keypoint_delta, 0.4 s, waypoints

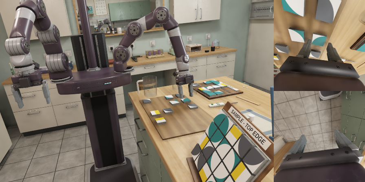R -445 283 721, 0 100 0, 97 0 22, 94. L 257 468 1084, 5 98 -20, 97 0 25, 54. Base. Camera 515, -3 35 93, 100 9 0

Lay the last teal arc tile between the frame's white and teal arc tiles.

R500500500 L495503497499501498498501502 B500500500
